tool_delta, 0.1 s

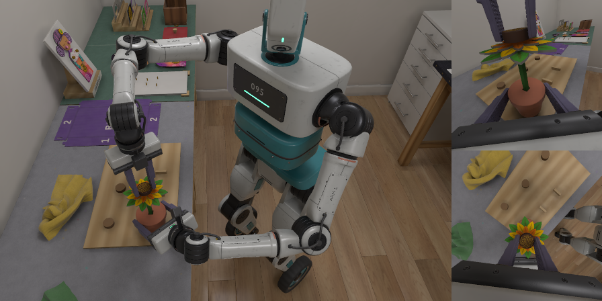R -227 763 587, 0 100 0, 83 0 55, 39. L -229 900 589, -61 42 67, 74 0 67, 91. Base. Camera 966, 0 72 69, 100 0 0

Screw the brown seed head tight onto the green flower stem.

R500500501500500504515 L500500500500500500494 B500500500
